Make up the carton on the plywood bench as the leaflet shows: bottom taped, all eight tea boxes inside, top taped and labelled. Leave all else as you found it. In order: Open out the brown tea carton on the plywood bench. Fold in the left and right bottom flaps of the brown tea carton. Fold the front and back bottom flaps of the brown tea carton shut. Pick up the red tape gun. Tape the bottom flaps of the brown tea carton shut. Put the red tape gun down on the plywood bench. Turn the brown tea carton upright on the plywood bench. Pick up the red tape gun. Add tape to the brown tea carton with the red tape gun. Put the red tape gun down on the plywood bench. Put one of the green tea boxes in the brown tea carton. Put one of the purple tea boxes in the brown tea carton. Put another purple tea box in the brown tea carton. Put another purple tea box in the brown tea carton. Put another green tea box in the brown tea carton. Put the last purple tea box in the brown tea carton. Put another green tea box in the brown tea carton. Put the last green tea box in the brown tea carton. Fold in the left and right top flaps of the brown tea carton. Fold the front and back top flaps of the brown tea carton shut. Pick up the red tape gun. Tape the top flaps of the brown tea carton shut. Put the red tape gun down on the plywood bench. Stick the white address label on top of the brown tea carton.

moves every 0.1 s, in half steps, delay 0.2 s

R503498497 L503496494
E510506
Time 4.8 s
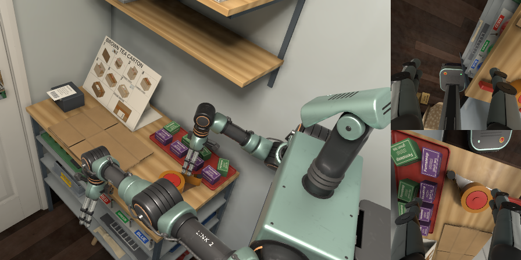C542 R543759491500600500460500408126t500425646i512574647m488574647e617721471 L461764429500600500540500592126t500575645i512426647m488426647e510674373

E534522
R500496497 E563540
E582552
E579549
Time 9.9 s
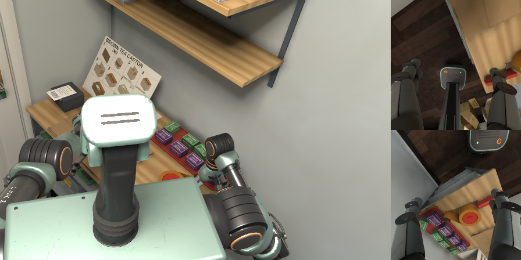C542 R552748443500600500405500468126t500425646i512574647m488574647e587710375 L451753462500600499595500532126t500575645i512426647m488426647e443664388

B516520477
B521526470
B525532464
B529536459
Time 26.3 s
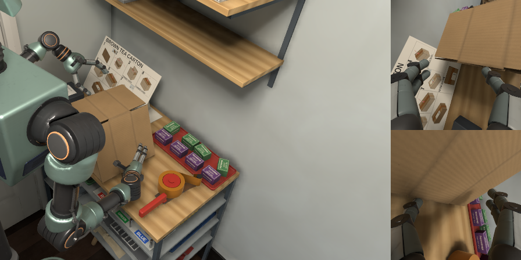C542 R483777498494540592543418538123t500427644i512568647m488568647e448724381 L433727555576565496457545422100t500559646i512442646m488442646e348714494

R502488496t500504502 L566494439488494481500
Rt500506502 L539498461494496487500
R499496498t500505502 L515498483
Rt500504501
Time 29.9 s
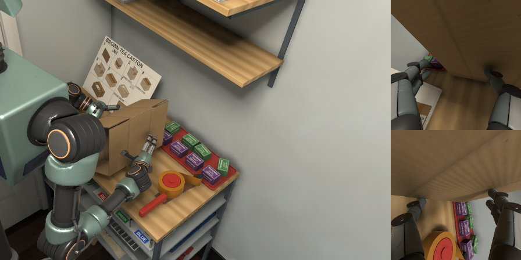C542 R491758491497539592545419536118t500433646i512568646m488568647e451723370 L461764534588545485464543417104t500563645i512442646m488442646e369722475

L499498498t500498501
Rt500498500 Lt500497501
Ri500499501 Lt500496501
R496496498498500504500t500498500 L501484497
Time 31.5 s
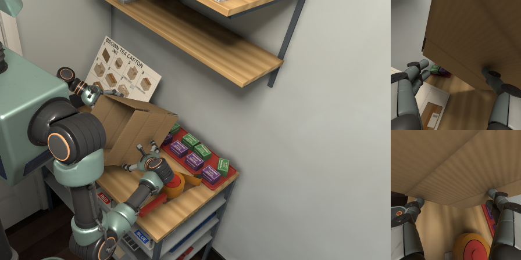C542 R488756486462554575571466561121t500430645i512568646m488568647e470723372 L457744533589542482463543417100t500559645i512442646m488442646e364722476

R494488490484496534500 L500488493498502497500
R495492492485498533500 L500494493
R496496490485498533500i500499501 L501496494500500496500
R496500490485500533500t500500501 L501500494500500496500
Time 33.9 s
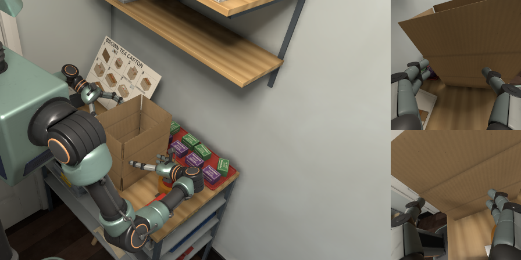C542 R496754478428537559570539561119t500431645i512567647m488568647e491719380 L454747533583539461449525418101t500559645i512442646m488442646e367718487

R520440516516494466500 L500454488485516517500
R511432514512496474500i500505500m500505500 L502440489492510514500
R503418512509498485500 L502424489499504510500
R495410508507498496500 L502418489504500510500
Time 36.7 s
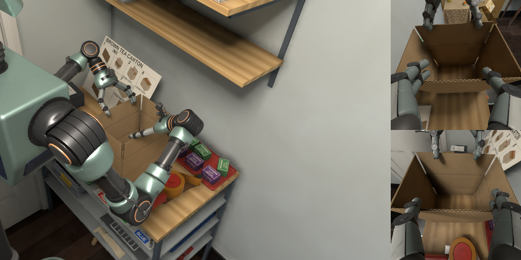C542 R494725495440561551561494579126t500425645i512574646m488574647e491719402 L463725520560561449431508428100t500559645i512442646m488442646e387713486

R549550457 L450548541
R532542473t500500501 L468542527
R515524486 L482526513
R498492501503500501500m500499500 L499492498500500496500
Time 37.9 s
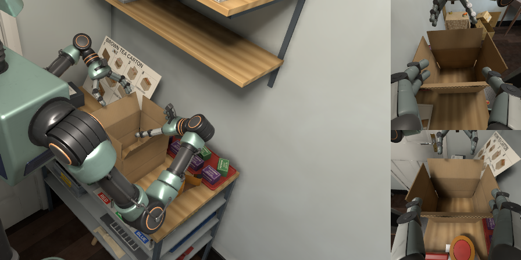C542 R499718491436553555562494579126t500425646i512574646m488573647e500715393 L458718525565553445431509428101t500559646i512442646m488442646e380712493

hold
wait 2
L494500499
hold
hold
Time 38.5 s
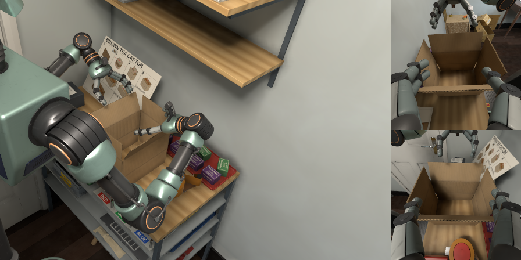C542 R498716491435552556562493578126t500425645i512574646m488574647e500715394 L459716524566551445432509427101t500559646i512442646m488442646e381712492

hold
R462500493505510497500 L539500502497500502500
R423500487509520492500 L580502504493498507500
R408498482512524490500 L598500502491498508500
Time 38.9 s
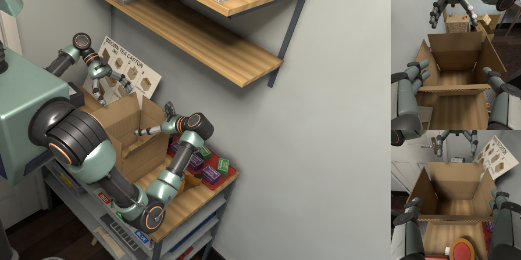C542 R497716492436552556562493578126t500425645i512574646m488574647e500715394 L460717524565552445432509427101t500559646i512442646m488442646e381712492

R407498481512524490500 L599502504493496507500
R417506484512522493500 L588508504493496507500
R427518489510520494500 L577520506494496506500
R450542496506514494500 L553544505496496505500
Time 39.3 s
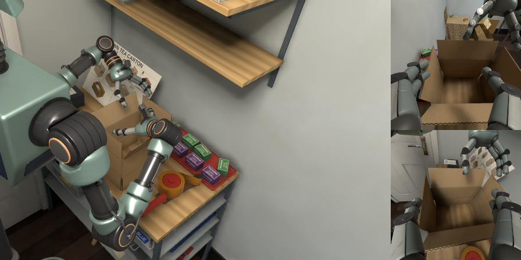C542 R479717488451550571574482565126t500425645i512574646m488574647e482722383 L481717525563551442432500426101t500559646i512442646m488442646e396703495

R475558502502508496500 L526560500
R496544509 L505546492501498502500
R512516516 L488516481501500502500
R524498527498500494500 L474500469500504504500
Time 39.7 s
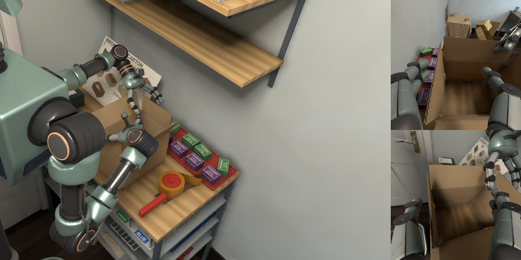C542 R470725488459549577579477557126t500425645i512574646m488574647e456725380 L491726526563551441433495426101t500559646i512442646m488442646e404695499

R530496536495502489500 L463500460500510507500
R529500538494504487500 L459504462500512507500
R528506537493504488500t500503502 L464510466497510507500m500505501
R517504523 L477508479498506504500m500509502
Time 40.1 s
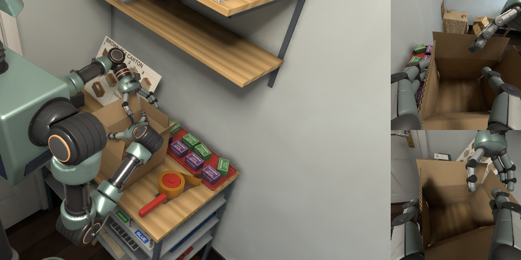C542 R476727495462553576578474557126t500421643i512574646m488574647e457726386 L485728519558554439431493428104t500559646i512441646m488436645e402700494

R505500508500502496500t500508504 Lm500511502
R501498502t500509504 L497500495m500513502
Rt500510505 Lm500514502
R500498500t500511505 L497500495498502501500m500515502
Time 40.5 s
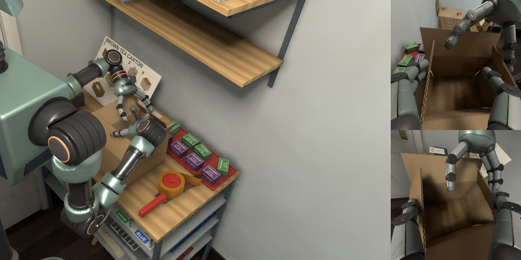C542 R479728499465556575578473557126t500419643i512574646m488574647e459726393 L482730516555554437428492431105t500559646i512441646m488434645e400704490

Rt500511505 Lm500516503
Rt500511504 Lm500516503
Rt500511504 Lm500516502
Lm500514502
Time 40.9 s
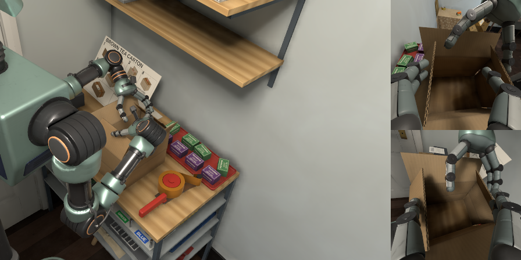C542 R479728499466556575578472556126t500423645i512574646m488574647e459726393 L482730516554554436428491431103t500560646i512441646m488439646e400703491

Lm500513501
Rt500508502 Lm500512501
Lm500512501
hold
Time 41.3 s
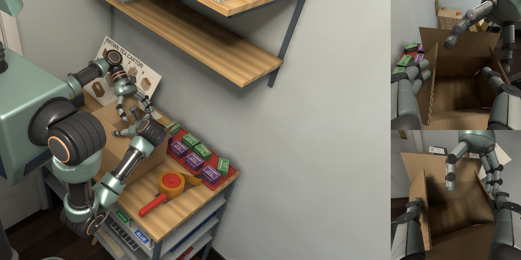C542 R479728499466556575578472556126t500426646i512574646m488574647e458726393 L482730516554554436428491431100t500560646i512441646m488443647e400703491

Rt500506502 Lm500510501
hold
R503502505500502500500t500505502 L494506494499502503500m500509501
R509508511496502500500 L490514492499504503500m500508501
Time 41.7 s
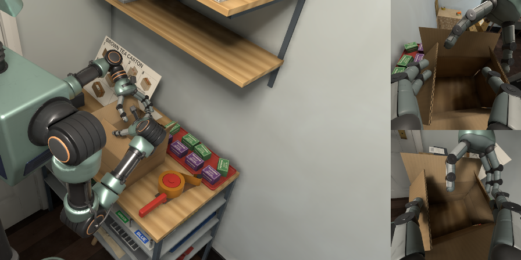C542 R479728499466556575578472556126t500427646i512574646m488574647e458726393 L482730516554554436428491431100t500559646i512441646m488444647e400703491

R514516515492502503500t500505502 L489516490498504504500
R515520516488502507500t500505502 L490514492498504504500m500506501
R515526516484502515500 L489510490
R514530515480502520500 L487506487499502503500m500505501
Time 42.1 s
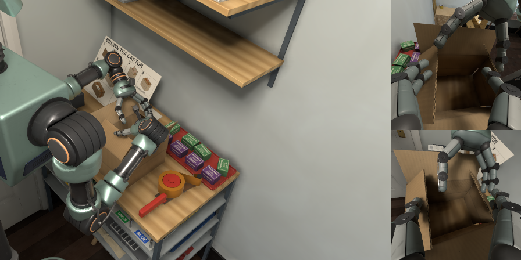C542 R481731501465559573579477557126t500426646i512574646m488574647e460726396 L480732515552555435427490433099t500559646i512441646m488445647e400704490

R509526511482502516500 L471482499498500501500m500504501
R505514504487502506500 L452450521499496498500
R497512499489502498500 L431440541501488494500
R494520499487502494500 L418450550501480490500m500496499
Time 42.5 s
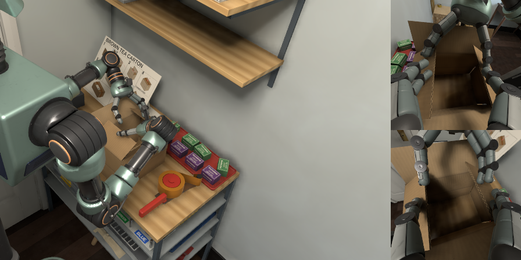C542 R483736504458563565581494558126t500426646i512574646m488575646e467725402 L476730514552555434426489433098t500559646i512441646m488447648e398706489

R494524499487502494500t500504501m500498500 L410468552500478488500m500494498
R497524499487502494500t500501501m500497501 L409484555500478488500
R499524498488502496500t500499500 L414504559498482489500t500500499
R499522498489500498500t500497499m500497501 L421524559495490489500m500498500
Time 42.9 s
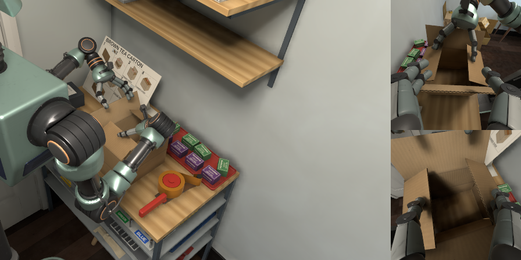C542 R483738504461570560581495558126t500430647i512574646m488575646e466724405 L459721525564552443436495423100t500559646i512441646m488444647e384711492

R498518497492500498500t500497499 L445524544
Rt500497499m500498501 L477510519
Rt500497499
Rt500497499
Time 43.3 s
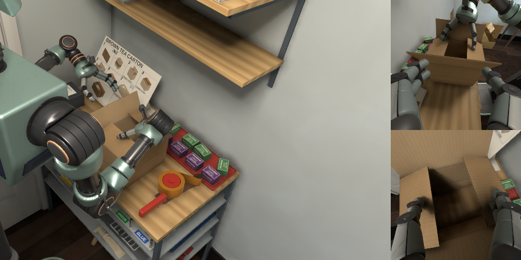C542 R483741504463574556581496558126t500428647i512574646m488574646e464724408 L444725536570547447441497419101t500559645i512441646m488442646e366712498

Rt500497499
hold
Rt500498499m500500501
Rt500499499 L502498499
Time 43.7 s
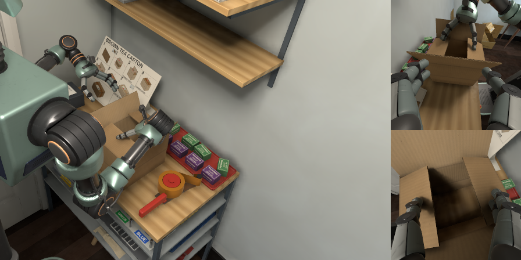C542 R483741504463574556581496558126t500425646i512574646m488573647e463724408 L445725536570547447441497419101t500559645i512441646m488442647e366712498

L503498498
Rm500499500
hold
Rt500501500
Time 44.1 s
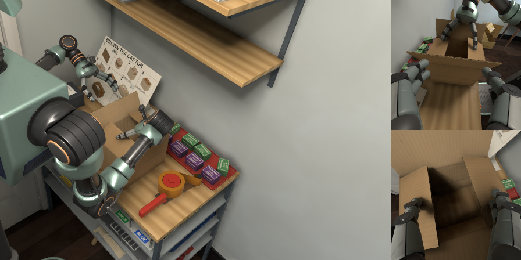C542 R483741504463574556581496558126t500424645i512574646m488574647e463724408 L445725536570547447441497419101t500559645i512441646m488442647e366712498

L506508494499500498500
R500506496t500502501m500499500 L529540482495500492500
L546558471493500488500
L540534470
L529500475501500497500
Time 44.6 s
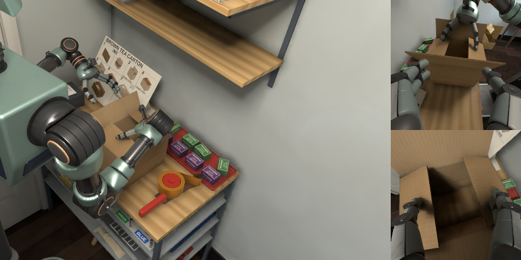C542 R483741504463574556581497558126t500424644i512574646m488574646e463724408 L447728534571544446441497419101t500559645i512441646m488442647e368713497

Rt500502501 L527484476503502498500
L529482475505504497500
Rt500503501 L527486476
R501506497 L522492479501502497500
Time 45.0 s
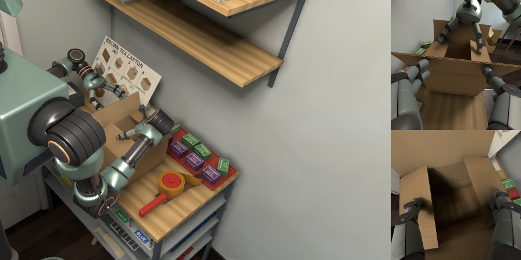C542 R483741504463574556581497558126t500424645i512574646m488574646e463724408 L455732529573541445440499420101t500559645i512441646m488442647e373714492

R503508501t500503502 L516496485t500500501
R505512504497502499500m500498501 L511496488500502500500t500500501
R502518503495502496500 Lt500499501
R501522502492500495500
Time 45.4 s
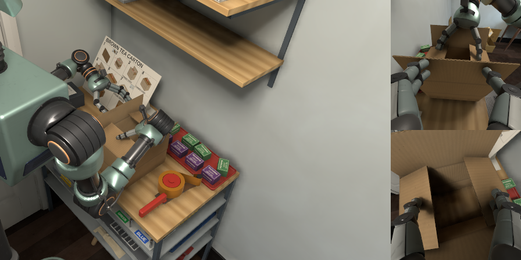C542 R483741504463574556581497558126t500424645i512574646m488574646e464724408 L460730525572540444438501421101t500560645i512442646m488442647e376715490

R498524501492500495500t500505502
R497524499493502497500 L505502497500500500500
R499518498 L519504485500502500500t500499500
L527504478500504500500
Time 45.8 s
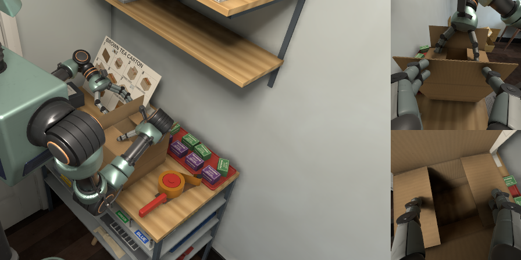C542 R484744505466578553581496558126t500424645i512574646m488573647e462723411 L460730524572541443438501422101t500559646i512441646m488442647e377715490

R501508497m500499501 L520502483
R501508497t500504501
L502500496
hold
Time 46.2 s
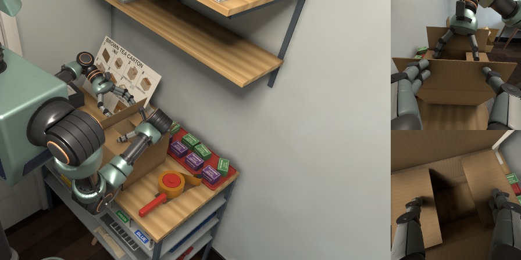C542 R484746505466579552581497558126t500425646i512574646m488574647e462723411 L464730521570540442436501423101t500559646i512441646m488442647e381714488

L508502490t500500499i500501500
Rt500503501 L535508469503498498500
Rm500499500 L556520453507496496500
R501506497500500500500 L549540455508496495500
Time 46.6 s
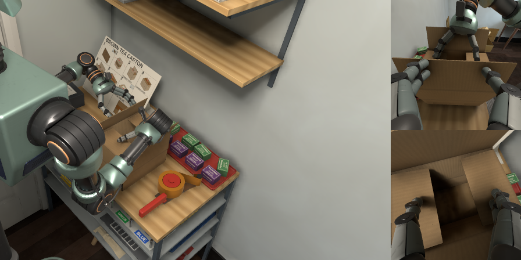C542 R484746505466579552581497558126t500425646i512574646m488574647e462723411 L464731521570540442436501423100t500559646i512441646m488442647e381715488

R505494492 L530552469507498493500m500501500
R517458482t500501500m500497501 L512538485t500499501
R533426470500498500500 L502520496t500499501
R543414463504494507500t500499500m500499500 L501514497504500500500
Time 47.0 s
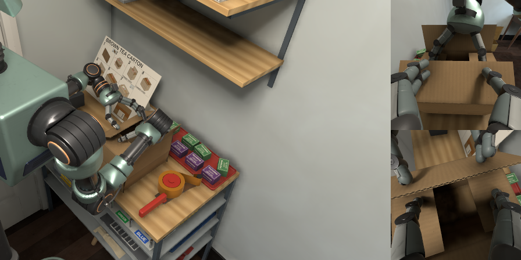C542 R484745504466579552582496558126t500427646i512574646m488576646e462723411 L474737513573540444437507423101t500559645i512442646m488442647e386716480

R550420456507490512500t500498500m500501500 L503522493
R556430450512484519500t500498499 L505534492504502500500
R560440448517482523500 L503538493505504497500t500498501
R563460446518482524500 L501526497
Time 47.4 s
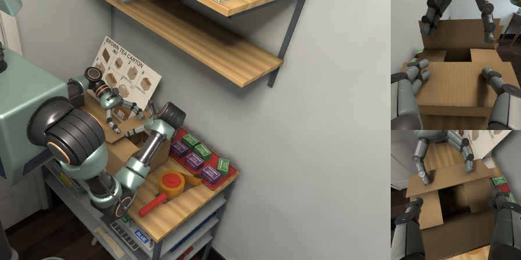C542 R493729497462576552579498561126t500426646i512574646m488573647e480722406 L474740513573540444437508423101t500560645i512442646m488442646e387716480

R563482446517486523500t500499500
R565512442518490522500
R560530448516496518500
R534522471
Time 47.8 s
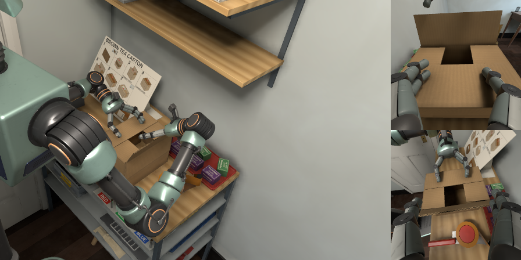C542 R506720486444562555571502570126t500425645i512574646m488574647e504712388 L475744512572539443435509424101t500560646i512442646m488442646e387716481

R507506493
R497500502500500500500 L496510500
hold
R493510504
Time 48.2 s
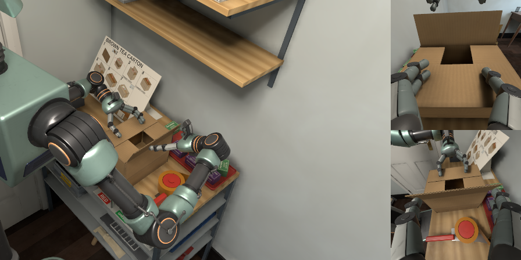C542 R514724479438553558570503572126t500425645i512574646m488574647e510707378 L475744512572540443435508424100t500559646i512442646m488442646e387715481

R482542513 Lt500498500
R472560523500498500500
R468534525
R467498526501498497500
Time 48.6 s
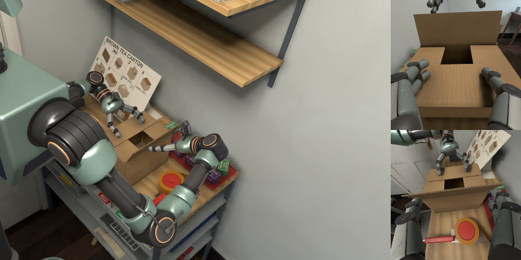C542 R512728481438553558570503572126t500425645i512574646m488574647e507709380 L475744512572540443435508424100t500559646i512442646m488442646e387716481

R454482536502498496500
R441480549504496495500
R432486557503492498500
R434500561502494499500
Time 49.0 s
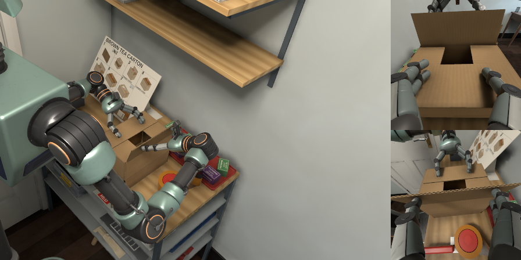C542 R506732486438553557568502573126t500425645i512574646m488574647e500715387 L475744512572540443435508424101t500560645i512442646m488442646e387716481

R448526556503498498500t500501500 Lt500497501
R469546548505502497500 Lt500497501
R486554535504502495500t500504501
R501556523504500495500t500505502
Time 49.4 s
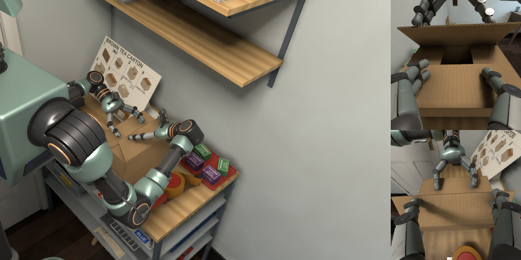C542 R492732499436553556565498576126t500422644i512575646m488574647e489720401 L475744512572540443435508425101t500560645i512442646m488442646e387715481

R509554514504500495500
R511544507502498496500t500506503
R508526502m500500499 Lt500499500
hold
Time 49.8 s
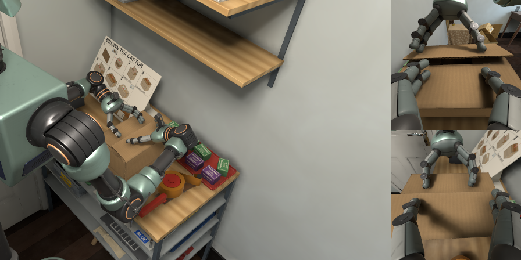C542 R491742504437553557565494576126t500422644i512574646m488574647e484720405 L475744512572540443435509425099t500558646i512442646m488442646e387715481

Rt500506502
R503508498t500506503
L499508491502496499500t500500501
Rt500506503 L496506464499490498500
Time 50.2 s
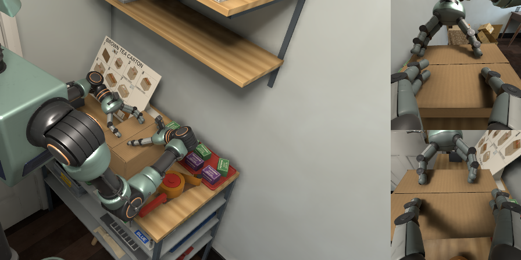C542 R491744505437553557564494577126t500423645i512574646m488574646e484720406 L475744512572540443435509424099t500558645i512442646m488442646e387716481

Rt500507502 L492502439496484493500
L486504433493476488500t500502500
Rm500501500 L485506446492476484500
Rt500507503m500500501 L489512471497486488500t500502499
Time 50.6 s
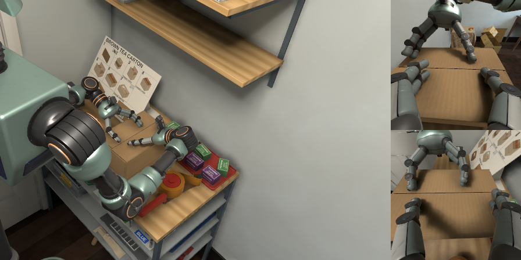C542 R491744505437553557564494577126t500423645i512574646m488574646e484720406 L474744504577536448442508419099t500557646i512442646m488441646e384719472

R508502495502500496500t500509501i500494500m500492501 L495518492501496494500m500503501
R527482478503496493500t500513500i500487500m500486501 Lt500503499
R542468462506490487500i500488500 Lm500503501
R545474455509480480500t500508499i500489500m500490499 Lm500503501
